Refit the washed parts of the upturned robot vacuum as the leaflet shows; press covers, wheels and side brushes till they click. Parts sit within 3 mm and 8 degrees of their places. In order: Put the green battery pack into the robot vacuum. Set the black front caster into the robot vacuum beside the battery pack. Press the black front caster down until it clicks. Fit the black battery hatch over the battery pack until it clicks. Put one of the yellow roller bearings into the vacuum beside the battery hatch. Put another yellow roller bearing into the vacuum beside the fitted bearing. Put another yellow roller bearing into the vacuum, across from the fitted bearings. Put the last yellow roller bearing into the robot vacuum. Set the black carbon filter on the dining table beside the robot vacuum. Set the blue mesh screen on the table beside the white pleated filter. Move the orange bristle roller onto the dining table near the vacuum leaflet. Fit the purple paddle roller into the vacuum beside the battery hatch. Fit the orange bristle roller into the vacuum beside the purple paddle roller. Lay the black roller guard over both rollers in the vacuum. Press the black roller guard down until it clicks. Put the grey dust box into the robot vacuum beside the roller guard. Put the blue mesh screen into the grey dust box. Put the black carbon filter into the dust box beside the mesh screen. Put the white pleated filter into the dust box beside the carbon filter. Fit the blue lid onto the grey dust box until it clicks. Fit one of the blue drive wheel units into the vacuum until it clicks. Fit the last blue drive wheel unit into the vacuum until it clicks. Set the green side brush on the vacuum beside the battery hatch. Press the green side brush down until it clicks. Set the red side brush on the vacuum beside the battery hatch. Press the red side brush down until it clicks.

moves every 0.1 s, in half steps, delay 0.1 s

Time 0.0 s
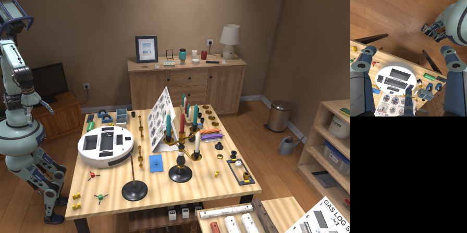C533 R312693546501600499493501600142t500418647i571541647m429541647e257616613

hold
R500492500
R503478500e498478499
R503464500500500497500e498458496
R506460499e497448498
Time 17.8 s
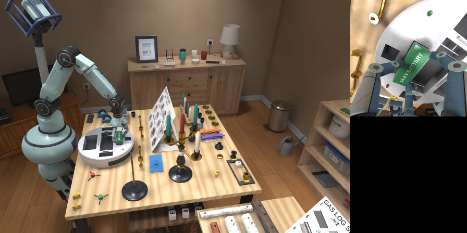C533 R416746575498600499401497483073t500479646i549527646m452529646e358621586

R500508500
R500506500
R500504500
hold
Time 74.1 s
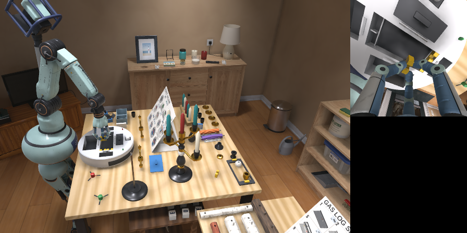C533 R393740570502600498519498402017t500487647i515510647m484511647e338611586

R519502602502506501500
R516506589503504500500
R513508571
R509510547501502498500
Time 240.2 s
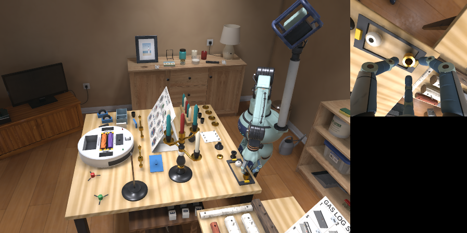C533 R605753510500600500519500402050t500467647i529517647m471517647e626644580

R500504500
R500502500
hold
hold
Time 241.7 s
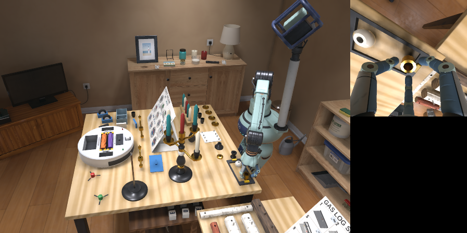C533 R604761510500600499519499402050t500467647i529517647m471517647e625647577

hold
R500500500
hold
Rt500505501i497498501m503498501
hold
Rt500506500i497498501m503498501
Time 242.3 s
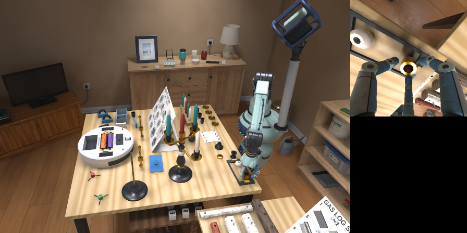C533 R604762510500600499519499402047t500470647i528516647m472516647e625648577

Rt500508499i496497500m504497500
Ri495497500m505497500
Rt500507499i495497499m505497499
Rt500509498i495497499m505497499
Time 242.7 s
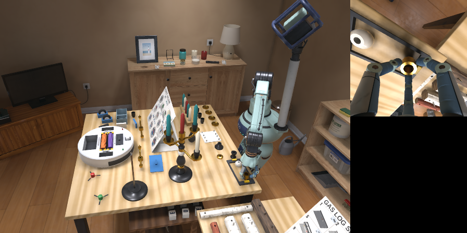C533 R604762510500600499519499402036t500476648i523513648m477513648e625648577

Rt500510497i495497499m504498499
Rt500511496i494497498
Rt500512495i494496498
Ri493496498m502499500
Ri493495497m503499499
Rt500512495m504498499
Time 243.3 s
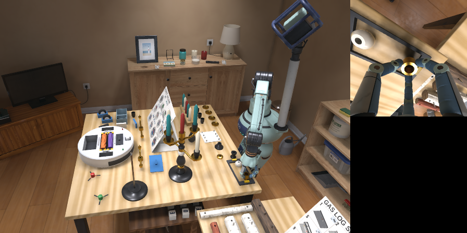C533 R604762510500600499519499402030t500478647i521513648m481511647e625648577

Ri494494497m505497498
R499494502
R498488509
R496488518t500501500i495497499m501499500
R496492525t500498500m502498499
R494496531t500494501i494496498m504497498
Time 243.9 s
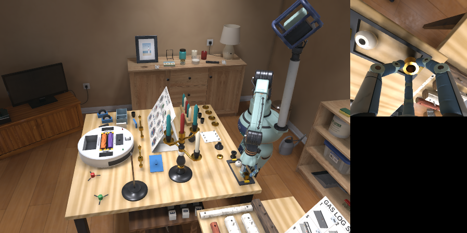C533 R603760512500600499519499402031t500482646i524515649m479513648e625645579

R492500532t500497500m506494497
R492504527m507495497
R495508516t500501500m503498499
R498510509t500501500m499501500
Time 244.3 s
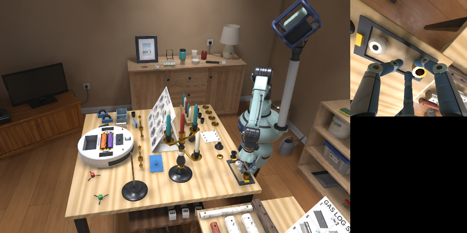C533 R602760518500600499519499402025t500478646i519510647m484508645e623642582

R500508503m498502501
R500504500m498502501
Rm499502501
hold
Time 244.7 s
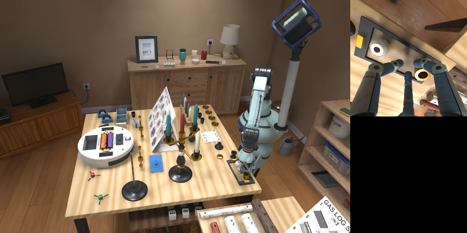C533 R602762519500600499519499402025t500479646i518510646m483510646e623643582

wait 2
R495482503t500488500i511507500m489506500
R489464507500504500500t500476500i521513500m478512500
R488468509500526500500t500467500i530518500m470517500
R491484505500548500500t500463500i534519500m466519500
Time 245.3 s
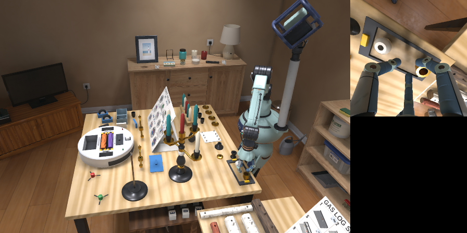C533 R600757520500600499516499401056t500462647i530518647m469518647e623640584

R492494504503558500500t500462500i535520500m465520500
R492496504503560500500t500476500i525514499m475515499
R492496504500562500500
R493496505499562502500t500494499
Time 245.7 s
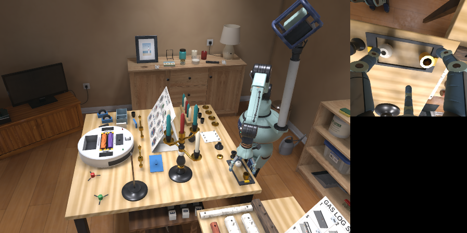C533 R598755521500600500472500404142t500422647i568539647m431540647e622639585

R495498503502562501500
R493498502502562501500t500498500
R492498504500560500500
R493498505500560500500t500501500
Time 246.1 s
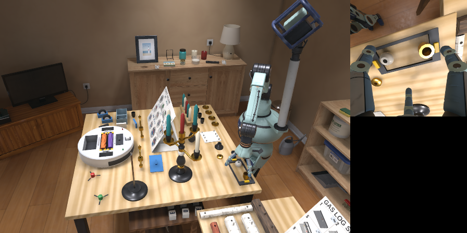C533 R597755522500600500432500427142t500417647i570540647m430541647e622639585

R493498505500560500500
R492500504500558500500
R492500504500550500500
R493500505500540500500
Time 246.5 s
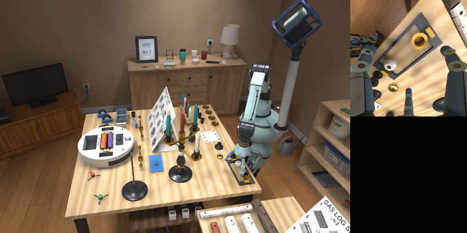C533 R595755523500600500407500463142t500418647i570540647m430541647e621639586

R496500505500526500500
R496500502500516500500
hold
R500500500500502500500
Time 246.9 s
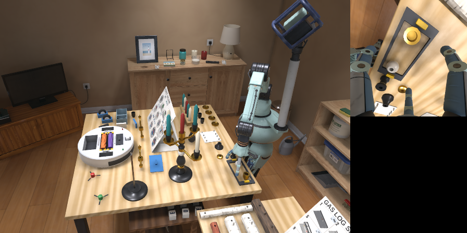C533 R594755523501600500402501481142t500418647i570540647m430541647e621639586

hold
hold
hold
R500518500499500502500t500503501i497498501m503498501
R499538502t500508503i490494504m510494504
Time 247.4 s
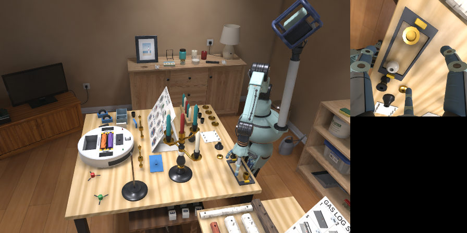C533 R594755523500600500402500481142t500418647i570540647m430541647e620639586

R499548502499500502500t500503501i496498502m503498502
R500546500t500508502i489494503m510494503
R502536501t500513502i483490503m517490503
R502524501t500514503i481489503m519489503
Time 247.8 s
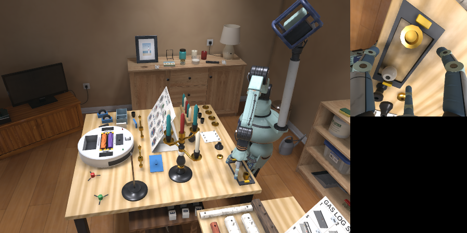C533 R594765523500600499402499481128t500426649i561535650m438536650e619644583

R499514502t500492497i511506496m490506496
R499514502t500490496i517509494m483508494
R500514500t500490496i520509493m481509493
Rt500496498i510505496m490505496
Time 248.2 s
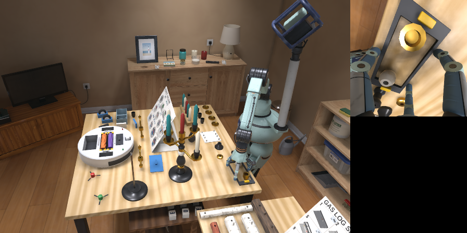C533 R594768524500600499402500481138t500422647i566538648m434538648e618645582

Rt500501500i505502498m495502498
Rt500502501i498499501m501499501
Rt500506501i496498501m504498501
Rt500502500i494497502m506497502
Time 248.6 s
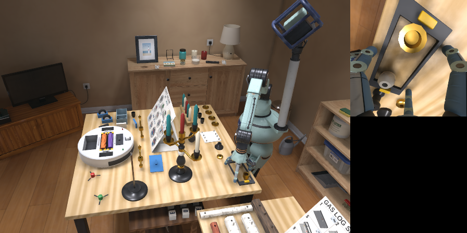C533 R594768524499600499402499481142t500421646i572541645m428541645e618645582

Rt500499499i495497502
Rt500496497i495497501m504497501
Rt500500499i496498501m504498501
Rt500503501i496498501m504498501
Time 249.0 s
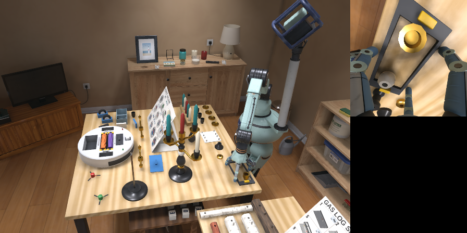C533 R594768523499600499402499481138t500420645i566537647m434538647e619645582

Rt500506502i495498501m504498501
Rt500506502m504498501
hold
Rt500503500i499500500m502499500
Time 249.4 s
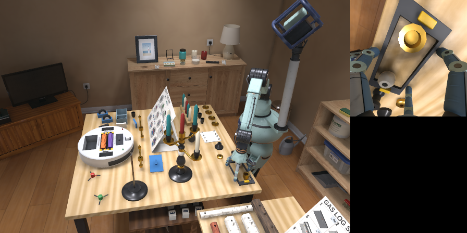C533 R594768523499600499402499481130t500426647i563536647m436537647e619645582

Rm501500500
Ri501500499m499500499
Rt500502500
R500500500t500504500
R501496498t500505501
R500490497t500506501i499499500m501499500
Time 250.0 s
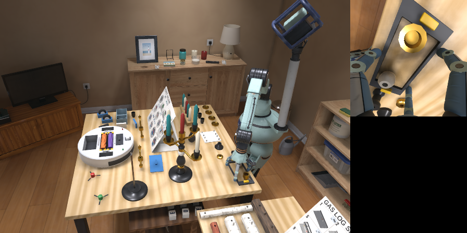C533 R594767523499600499402499481129t500430646i563537646m436537646e619645582

R501488496t500507501
R501486496
R500480497
R500472500
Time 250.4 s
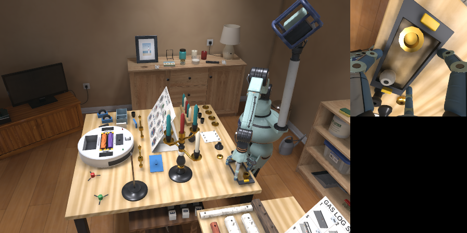C533 R594764523499600499402499481128t500432647i563538646m437538646e619643583

R500468500
R500468500
R500468500
R500470500
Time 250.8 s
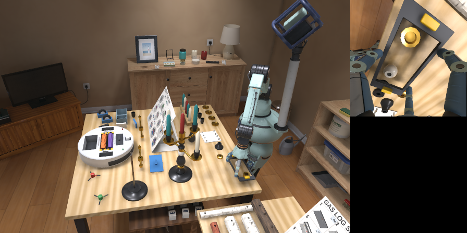C533 R594757523499600499402499481128t500432647i563538646m437538646e621640586

R500474500
R500480500
R500488500
hold
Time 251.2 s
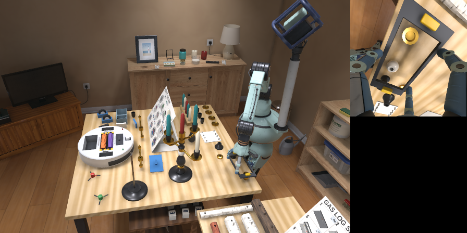C533 R595753523499600499402499481128t500432647i563538646m437538646e621638587

hold
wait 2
R499482507500506500500
R500466520500514500500
R497458549500524500500
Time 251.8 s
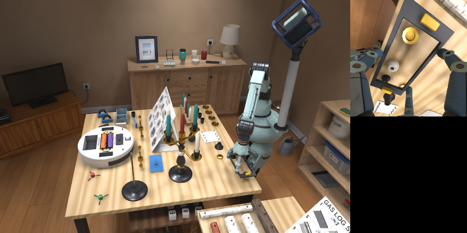C533 R594750524499600499401499485128t500432647i563538646m437538646e622635590

R494460579500536500500
R491468595500544500500
R492476601502550501500
R491482602503554500500
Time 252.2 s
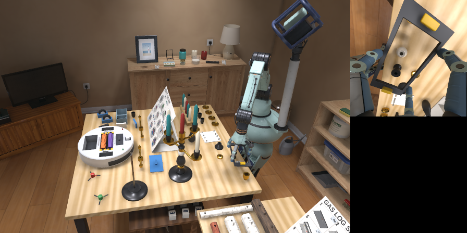C533 R593743541499600498401499513128t500432647i563538646m437538646e624624604

R492486603501556498500
R492488603500556500500
R491488605502556501500
R491488602503556500500
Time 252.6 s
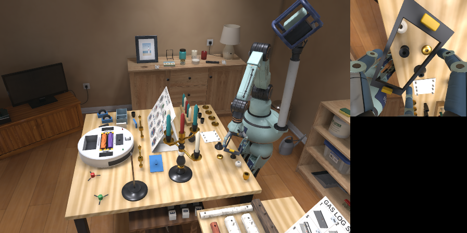C533 R591740564499600498415500553128t500432647i563538646m437538646e626616619

R492488601503554500500
R491488602503550500500
R492488598503544500500
R493490583503534500500
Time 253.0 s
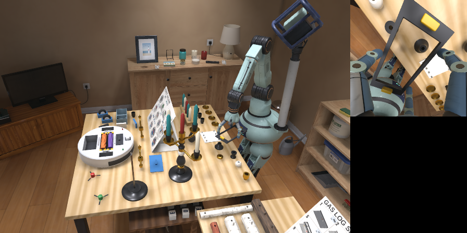C533 R589737586499600499442500581128t500432647i563538646m437538646e631611632

R494492566502524501500
R495494545502516501500
R497496526503508500500
R499498512
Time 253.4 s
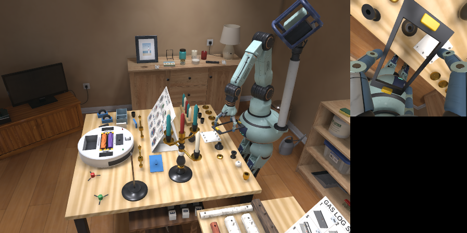C533 R588736599498600500457500590128t500432647i563538646m437538646e634609637

R499500504
R500500500500500500500
R500500500
hold
B500500499
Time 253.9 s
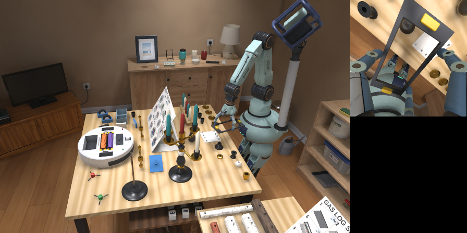C533 R588736600499600500457499590128t500432647i563538646m437538646e634609637

B500500497
B500499492
B499498485
B499497479
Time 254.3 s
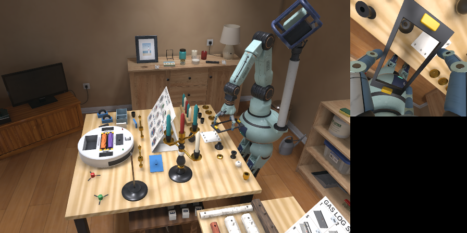C533 R587736602499600500459499591128t500432647i563538646m437538646e634609638

B498497474
B498496468
B497495462
B497494457
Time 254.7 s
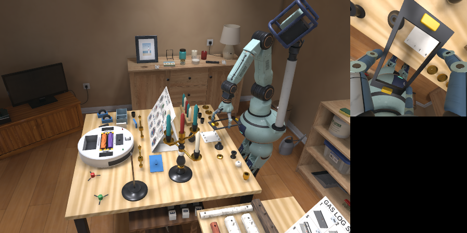C533 R583736610499600500468499595128t500432647i563538646m437538646e633609642

B497494451
B496494447
B496493442
B496492438
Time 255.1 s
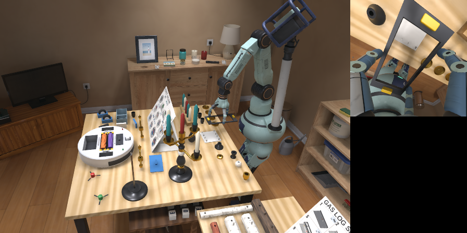C533 R579736625499600500484499599128t500432647i563538646m437538646e634609648

B495492433
B495491431
B495491427
B494490424
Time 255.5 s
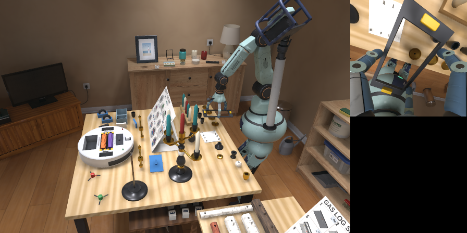C533 R577736645499600501505499600128t500432647i563538646m437538646e635609656

B494490422
B494490420
B494490418
B494490416
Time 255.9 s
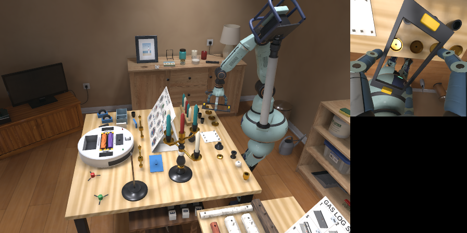C533 R581736668499600501529499596128t500432647i563538646m437538646e640609665

B494490415
B493490414
B493489415
B494489416
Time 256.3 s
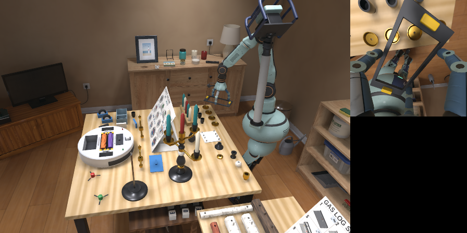C533 R590736691499600501552499585128t500432647i563538646m437538646e646609672

B494490416
B494490418
B494490418
B494490421
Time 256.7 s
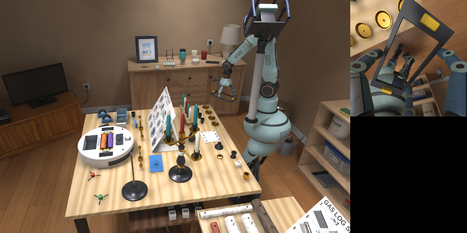C533 R605736710500600501572499569128t500432647i563538646m437538646e654609678

B495491424
B495491427
B495491430
B495492434
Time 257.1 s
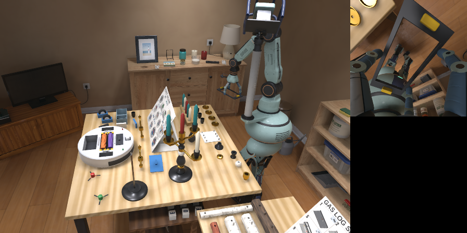C533 R621736724500600501586499551128t500432647i563538646m437538646e663609681

B495492437
B496493442
B496493445
B497494451
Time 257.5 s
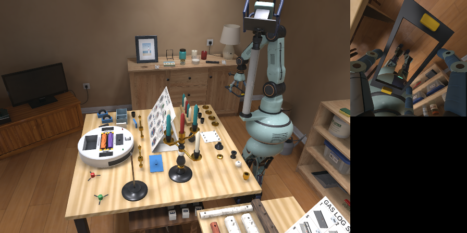C533 R637736731500600501594499535128t500432647i563538646m437538646e670609682

B497494456
B497495462
B498496467
B498497473
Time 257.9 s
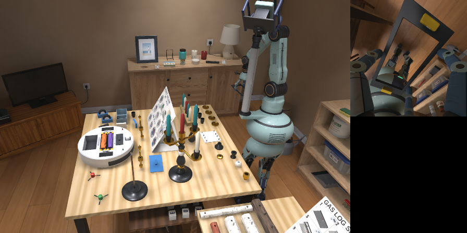C533 R648736735500600501597499523128t500432647i563538646m437538646e674609683

B499497478
B499498484
B499499490
hold
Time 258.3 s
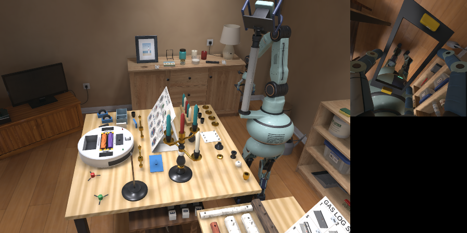C533 R652736736500600501598499518128t500432647i563538646m437538646e676609682

hold
hold
hold
hold
B502500502
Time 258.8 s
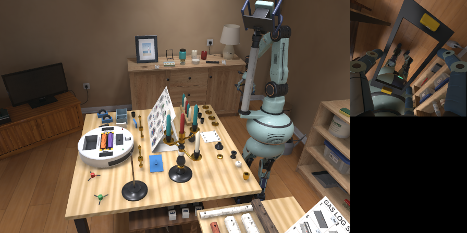C533 R652736736501600501598499518128t500432647i563538646m437538646e676609682

B506499507
B510498512
B515497516
B519497521
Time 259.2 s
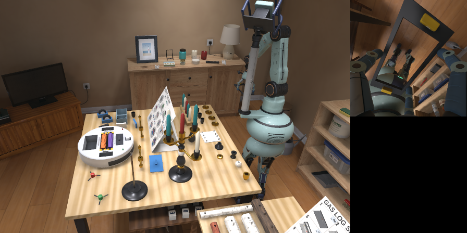C533 R651735738501600501598499521128t500432647i563538646m437538646e676609686

B523497526
B527496531
B532496535
B536495540
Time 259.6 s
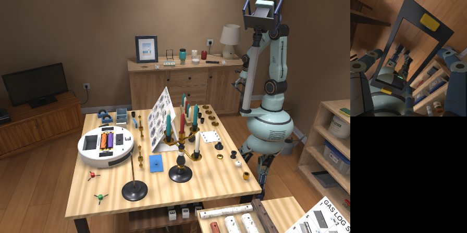C533 R647735746501600501596499529128t500432647i563538646m437538646e676609697

B539495544
B542495548
B546494552
B550494555
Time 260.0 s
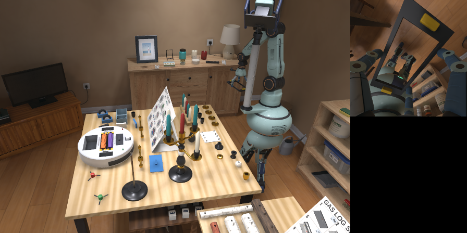C533 R638735758500600501591499542128t500432647i563538646m437538646e674609714

B553494558
B556494563
B558493566
B561493568
